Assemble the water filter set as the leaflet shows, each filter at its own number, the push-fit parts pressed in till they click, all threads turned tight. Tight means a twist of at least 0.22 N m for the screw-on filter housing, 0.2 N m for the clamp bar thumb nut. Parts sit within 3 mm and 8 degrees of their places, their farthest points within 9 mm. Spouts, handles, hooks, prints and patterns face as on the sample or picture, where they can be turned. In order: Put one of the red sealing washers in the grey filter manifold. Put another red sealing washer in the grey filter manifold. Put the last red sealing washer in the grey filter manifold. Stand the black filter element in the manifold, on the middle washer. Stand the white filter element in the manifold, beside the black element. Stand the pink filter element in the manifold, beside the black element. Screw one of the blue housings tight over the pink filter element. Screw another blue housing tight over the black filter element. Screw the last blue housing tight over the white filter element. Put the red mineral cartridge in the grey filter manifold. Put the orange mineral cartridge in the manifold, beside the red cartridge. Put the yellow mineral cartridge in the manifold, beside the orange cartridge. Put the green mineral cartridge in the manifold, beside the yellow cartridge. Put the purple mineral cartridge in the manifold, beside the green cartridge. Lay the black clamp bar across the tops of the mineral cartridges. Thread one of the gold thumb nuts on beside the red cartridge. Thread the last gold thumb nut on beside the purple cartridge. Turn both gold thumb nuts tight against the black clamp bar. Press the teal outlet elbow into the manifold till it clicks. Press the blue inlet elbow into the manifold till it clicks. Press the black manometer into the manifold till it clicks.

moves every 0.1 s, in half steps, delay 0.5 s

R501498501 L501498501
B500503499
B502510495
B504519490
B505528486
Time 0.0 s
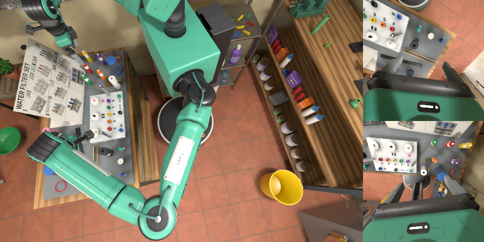C571 R385653384500600500458500591110e382612475 L407672270499600500542500409110e488628224

B507537482
R506498495 L506500495 B509546478
B511553474
B511557471
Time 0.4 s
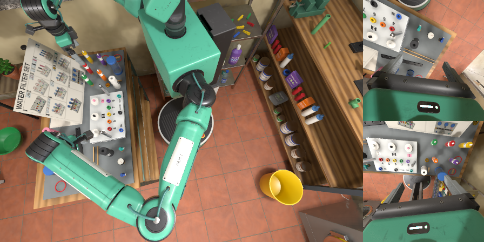C571 R386653383501600500459500591110e383612474 L406671269500600500541500409110e487628223

B512562469
B513565468
B514566467
B514568466
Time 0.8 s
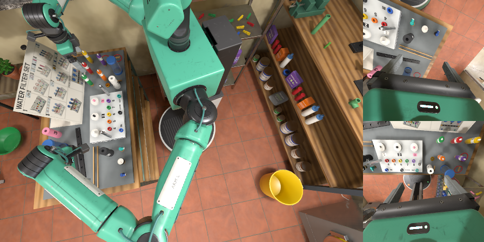C571 R390653373501600500464500593110e392612465 L404672258500600500535500406110e483628209

B514566467
B513564468
B512559471
B511554473
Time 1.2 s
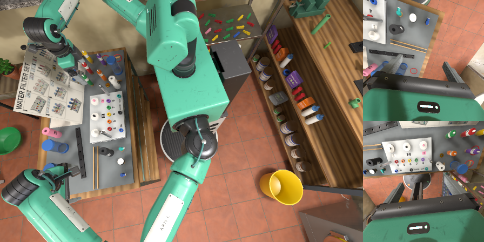C571 R396653357501600500473500596110e406612449 L398672241500600500526500404110e472628186

B510548476
B507539480
B506532485
B504522489
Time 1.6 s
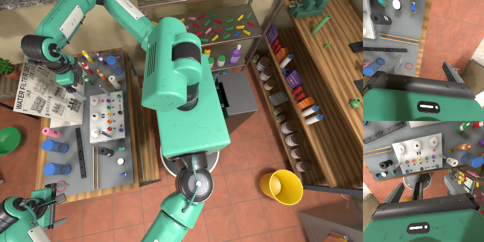C571 R400653339501600500483500599110e419612431 L391672224500600500517500401110e459628162

B502513493
hold
hold
hold
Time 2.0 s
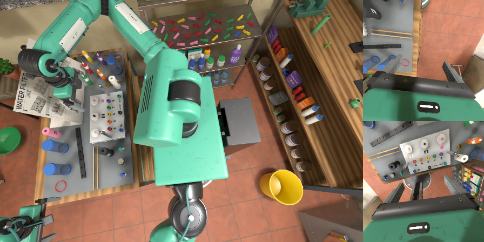C571 R401653327501600500490500599110e428612416 L385672213500600500510500400110e448628145

hold
hold
hold
hold
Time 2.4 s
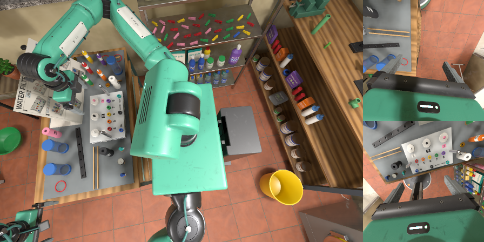C571 R402653325501600500491500600110e430612412 L383672211500600500508500400110e444628141

hold
R500504521500504500500 L491504502500496500500
R499510544500508503500 L477514504500490500500
R496518571498512504500 L458528510500482500500
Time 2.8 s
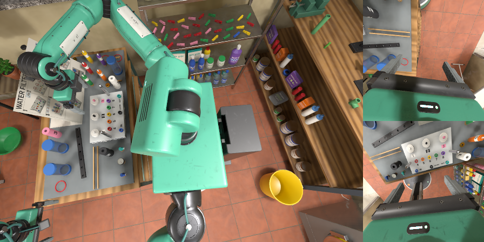C571 R402653325501600500491500600110e430612412 L383672211500600500508500400110e444628140

R493524592498514504500 L442540516500474500500
R492528603501516504500e570538561 L434550521499470501500
R494532604501516504465e574540557 L429558525499468501500
R492532600500516506500e575538549 L432562528500466500500
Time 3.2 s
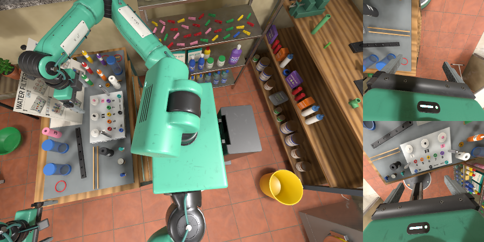C571 R402654328500600500493500600110e431612413 L382673211500600500510500401110e444628141

R494532602501518504500 L436566533501466501500
R492532600501518504500 L440566537500468503500
R492534600501518504500 L442570540499468501500
R494534599501516504500 L449570545499470501500
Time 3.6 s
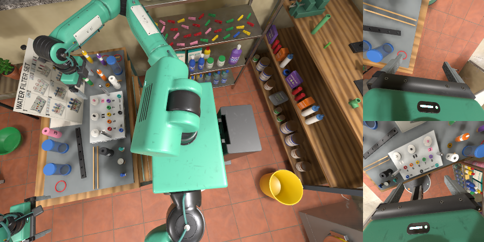C571 R400660348497600500504501600110e444620425 L368682215500600500530500404110e436632147

R494534599502516506500 L453572547500470503500
R494536599502516506500 L462574544501474501500
R495536597501516504500 L468576539501478501500
R495536597501516504500 L477572531500482503500
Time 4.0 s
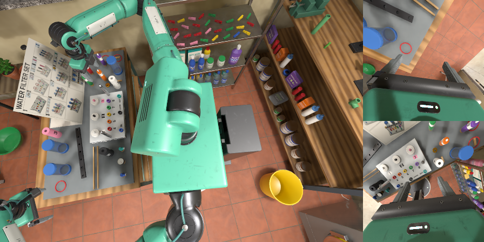C571 R398667369494600500517501599075e461629435 L354697222500600500552500415110e426638159

R494538596502516506500 L486560520500488503465
R494538596502518506500 L495542510
R494540596502518506500 L500524500500498500500
R493542594502516506500 L501510499
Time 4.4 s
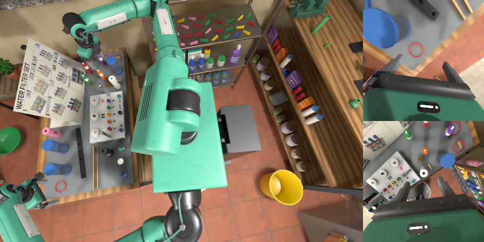C571 R396676392491600501529502596075e476637440 L344713232501600500569500427110e417646173

R493546594501516504500
R494550590503514503500
R496554583503514503500
R497556566503512503500e500508500 Le500502506
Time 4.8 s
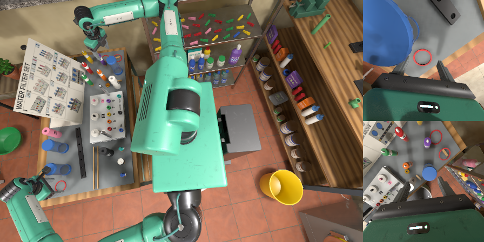C571 R394685413488599503541503591075e487641442 L341725236500600500574500433075e415653180

R500560551503508503500
R498568528503504503500
R502578511501502501500
R501574501
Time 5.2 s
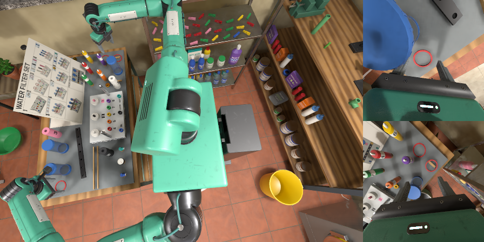C571 R392697435485599505552503585075e493642442 L341726237500600500574500433075e415654181

R503568497
R503546497
R503526500
R503510497
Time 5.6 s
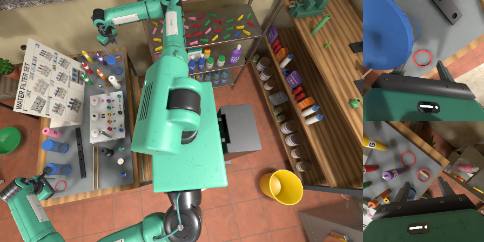C571 R392713443484599507556503583075e492643442 L341726237500600500574500433075e415654181

hold
hold
hold
hold
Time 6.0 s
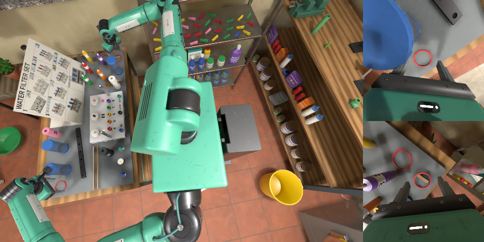C571 R392724443484598507556503583075e489642442 L341726237500600500574500433075e415654181

hold
L504496499
R503494497 L506496498
hold
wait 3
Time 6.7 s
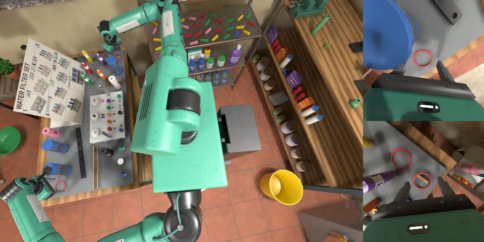C571 R392725443484598507556503583075e489642442 L341726236500600500574500433075e415654181

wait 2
L497514497
L495528497
L497528497
L500518497
R503496497
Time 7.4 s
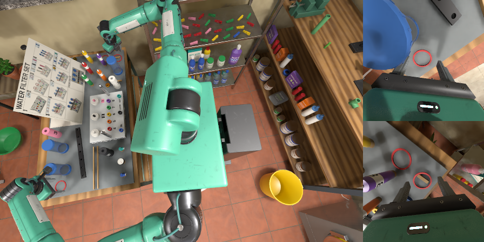C571 R392725443484598507556503583075e489642442 L341726236500600500574500433075e415654180

L503500497
L503498497501500501478
hold
hold
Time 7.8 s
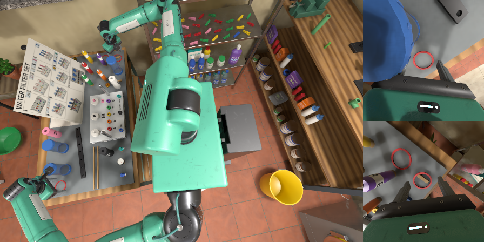C571 R392725443484598507556503583075e489642442 L340730236500600500574500433075e415656182

L501498499
L501494499
L501478499
L503454497e494474500
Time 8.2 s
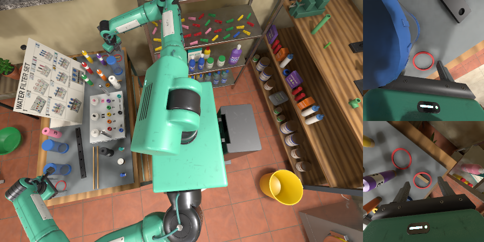C571 R392724443484598507556503583075e489642442 L340731236500600500574500433065e415657182

L503424497e496456493
L504402499
L504394502
L507396507
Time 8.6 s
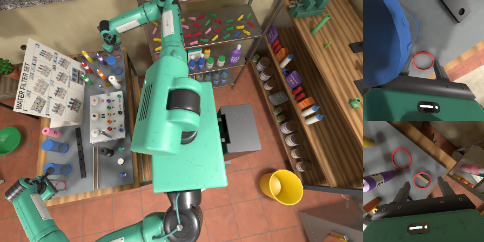C571 R392724443484598507556503583075e489642442 L340730236500600500574500433058e415656182

L514410522
L524424540
L536446562
L546466579
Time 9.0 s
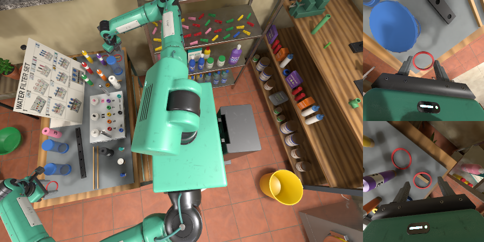C571 R392724443484598507556503583075e490643442 L340711236499600500574501433058e414646179

L552484592
L554498594
L554510594
L555516593
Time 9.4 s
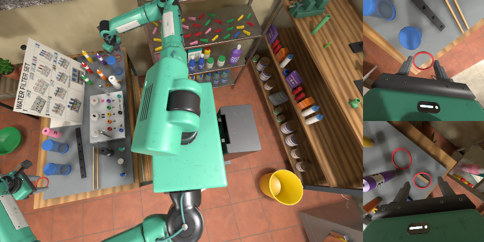C571 R392724443484598507556503583075e490643442 L344696243499600500574500433058e414639179

L554520591
L555524593
L554528591
L553532590
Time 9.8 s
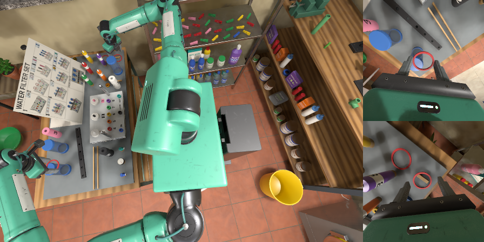C571 R392725443484598507556503583075e490643442 L355693263500600500574500433058e412637187

L550540587
L547544581
L539544565
L528542547
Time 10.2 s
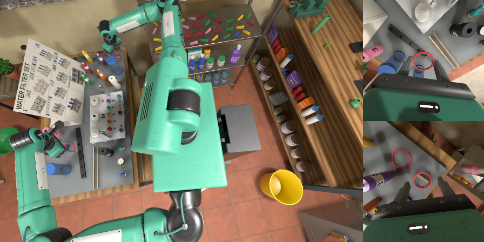C571 R392724443484598507556503583075e490643442 L368699286500600500574500433058e408640201

L518534527
L509522510
L504510502
hold
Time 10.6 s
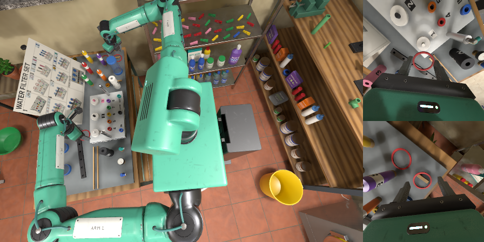C571 R392724443484598507556503583075e490643442 L376708302500600500574500433058e407644212

hold
hold
hold
hold
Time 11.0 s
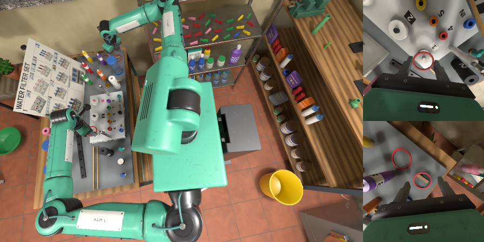C571 R392724443484598507556503583075e490643442 L379714308500600500574500433058e407648218

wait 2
L504504496
L506512495
L506522498
L504526499
L503524497
L503522497501500499500
L501522499
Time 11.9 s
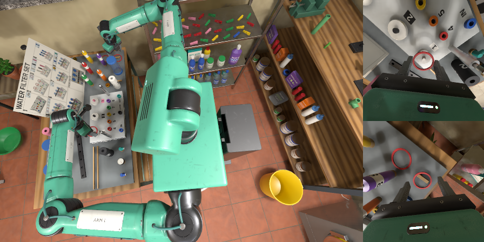C571 R392724443484598507556503583075e490643442 L380715307500600500574500433058e407649218

L501522499
L503512497
L503504497
hold
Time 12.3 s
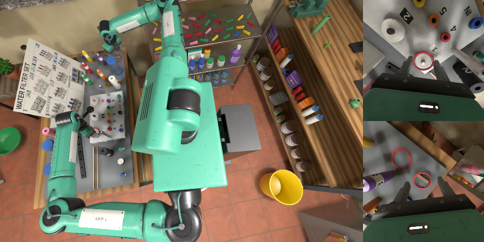C571 R392724443484598507556503583075e490643442 L380721307500600500574500433058e407652218

hold
R503514492
R504528486497500500500
R504528489
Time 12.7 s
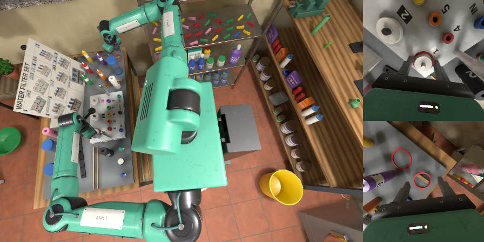C571 R392724443484598507556503583075e490643442 L380725307501600501574500433058e407654219

R503520495
R501508499
hold
hold
R503496497500500500478
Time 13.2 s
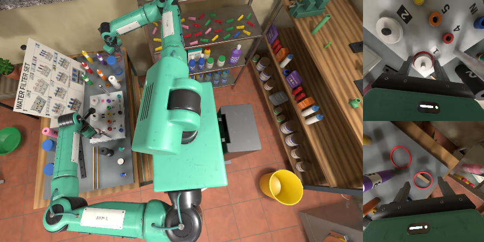C571 R392728442484599506556504583075e488643442 L380725307501600501574500433058e407654219

hold
hold
hold
hold
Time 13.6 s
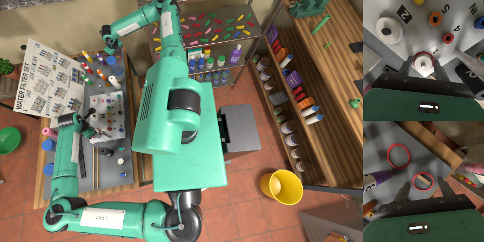C571 R392731441484599506556504583075e487643442 L380725307501600501574500433058e407654219

hold
L501498499
hold
hold
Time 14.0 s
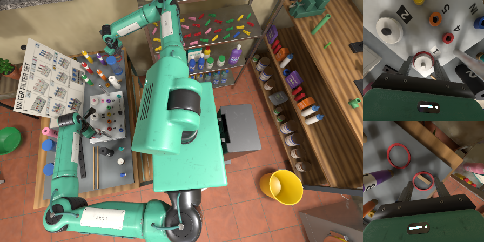C571 R392731441484599506556504583058e487643442 L380725307501600501574500433058e407654219

L503498497
L503498497500500500511
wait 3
R503490497 L503492497
R501470499 L502480496
R501444499 L504464489
R500414497 L506448473500498500500
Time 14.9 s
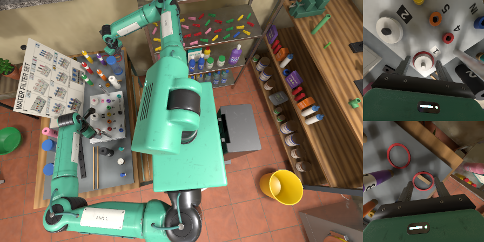C571 R392731441484599506556504583058e488643442 L380725307501600501574500433069e407654219

R498396491 L507436454500496500500
R493394483 L508436434500494500500
R481402466 L509440420500492500500
R469418444500498497500 L510448411500492500500
R462438427499498496500 L509450407500490500500
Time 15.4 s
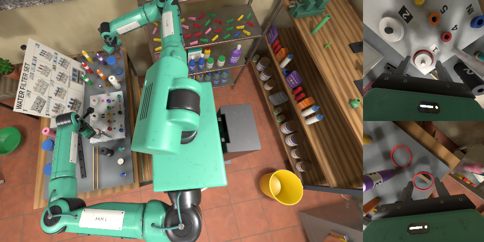C571 R392723441484599506556504583058e491643442 L380720306501600501574500433069e407650215

R457458412499498496500 L510454406500490500500
R456472402499496496500 L512456404499490499500
R458484395497496497500 L512458402499490499500
R461494393497496497500 L510460403500490500500
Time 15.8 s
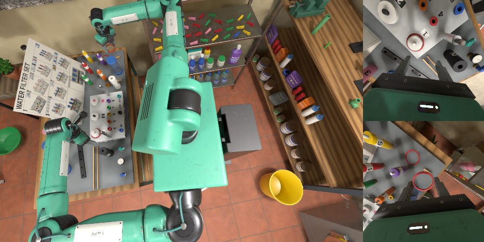C571 R389701436484599506555504583058e488642442 L381706291500600501578500437069e408643199

R468502392496496496500e421478474 L512462402500490500500
R474506389498496494500 L513464400499490499500
R480506390499496496500 L512464402499490499500
R486514387499496496500 L512466402499490501500
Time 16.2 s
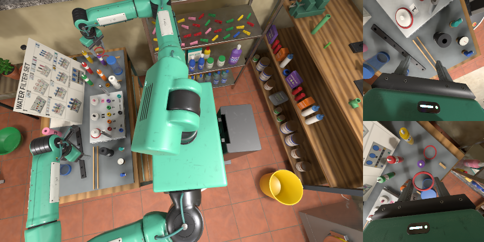C571 R381693420487599505554503584058e477640441 L383698273500600501582500442069e412639184

R490518386497496497500 L510468400499490501500
R497520388497498497500e431492462 L511470407499492499500e550488442
R504522390497496497500e432492459 L511476418499492499500e548490449
R507524390497496497500e432498456 L508484437500494500500e538494464
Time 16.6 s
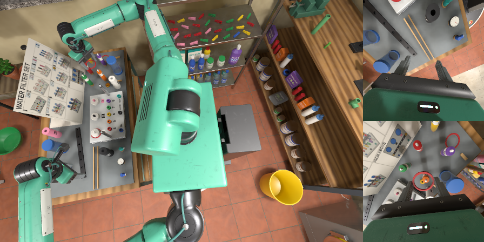C571 R373693397491600503552502586058e461636436 L385690252500600501586500449069e421635166

R514528392498496494500e435502453 L505490458500496500500
R518532393 L503494476
R519534398497498497500
R523538408497496497500
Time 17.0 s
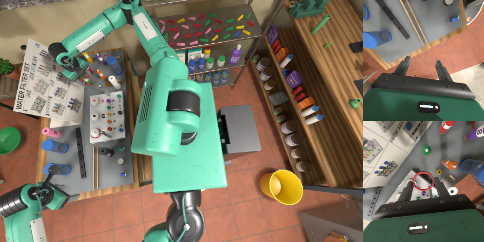C571 R370698370495600502549501587058e442634427 L387682229500600500590500455069e436632147

R520542426497496497500 L503498500
R516536449
R510528472499500499500
R506518489
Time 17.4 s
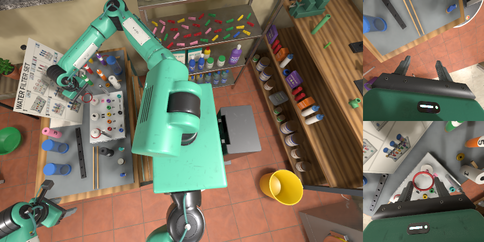C571 R372705347498600501547500588058e429636416 L387681221500600500591500458069e440632144

hold
hold
hold
hold
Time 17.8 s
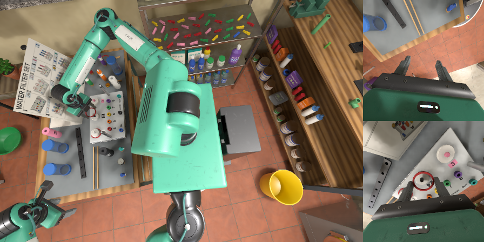C571 R375712333500600500546500589058e423639410 L387681221500600500591500458069e440632144

hold
hold
R503498503
hold
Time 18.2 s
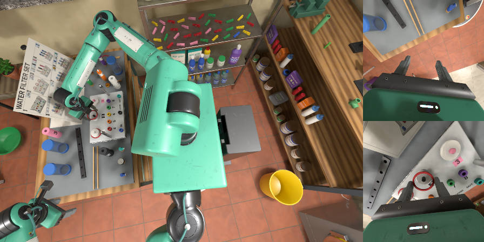C571 R376715332500600500546500589058e422640409 L387681221500600500591500458069e440632144

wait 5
R503502500
R503508497
R503518497
R504526499e493506493
R503526500
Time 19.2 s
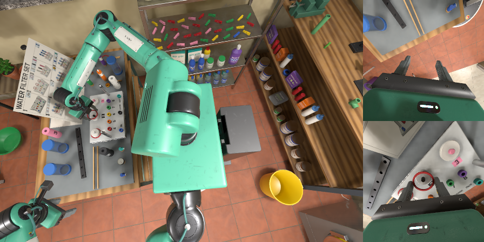C571 R376715332500600500546500589058e422640410 L387681221500600500591500458069e440632144

R501520499
R503520500 L503500500
R503522500
R503514500
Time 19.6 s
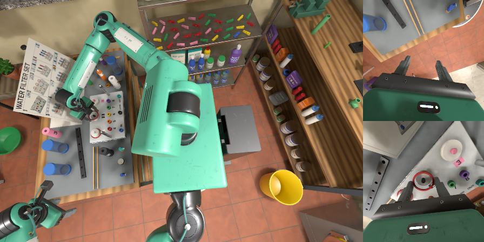C571 R376719332500600500546500589058e421641409 L387681221500600500591500458069e440632144

hold
hold
R503500500500500500511
hold
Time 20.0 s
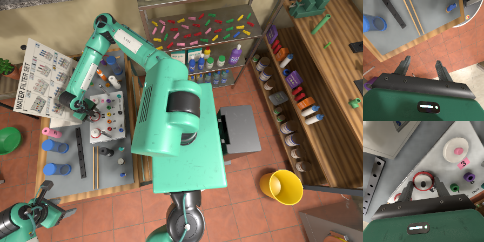C571 R376723332500600500546500589058e421642409 L387681221500600500591500458069e440632144

hold
hold
R501488501
R501468504
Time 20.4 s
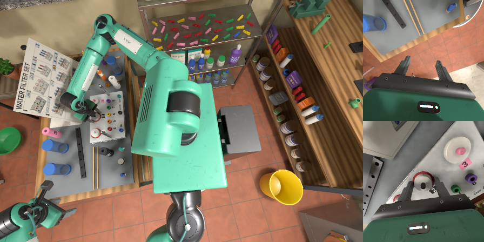C571 R376724332500600500546500589062e421643408 L387681221500600500591500458069e440632144

R501442513500502500500
R500420527500504500500
R497412545500506500500
R497418566500508500500
R496432583500512500506e551476546
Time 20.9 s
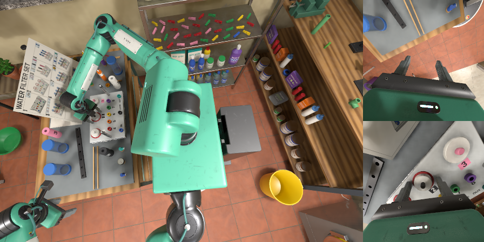C571 R376723332500600500546500589069e421643408 L387681221500600500591500458069e440632144

R496444595501514499500e555478544
R494456602501514499500e556486542
R495464606501514499500
R496470607501514501500
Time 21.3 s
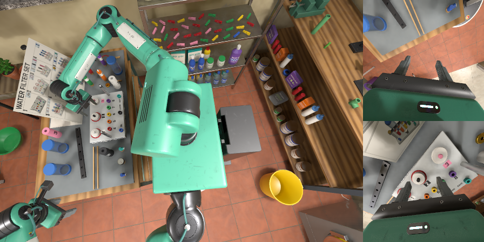C571 R376707339500600500549500587069e426637414 L387681221500600500591500458069e440632144

R496480607501514501500 L503500500
R495484612501516499500 L503498500
R493488610501516499500
R495494609501514501500
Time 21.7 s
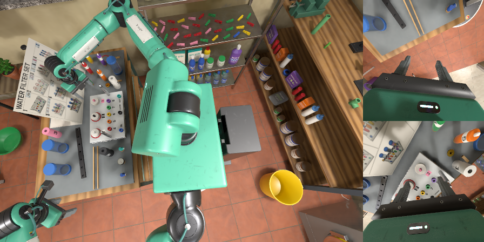C571 R374694363501600500558500581075e442633426 L387680221500600500591500458069e440631144

R496500610501514501500e532504515
R496506610503516500500e526502512
R495510609503516500500e521504508
R495518606501514501500e512504505
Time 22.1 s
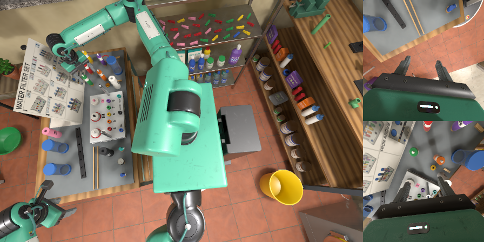C571 R373691384501600499566500575075e451634431 L387681221500600500591500458069e440632144

R496526605500514500500e505508503
R497538599501514499500e500510500
R497552591503512500500
R497564575501510501500
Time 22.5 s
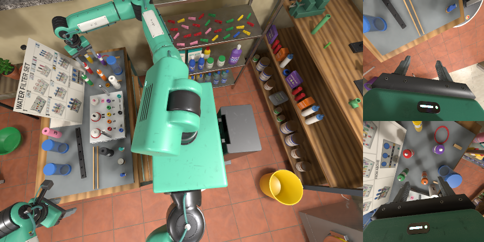C571 R372692408500600500574500567075e459636435 L387681221500600500591500458069e440631144

R499580557501508501500
R501584534501506501500
R502580517
R502562506
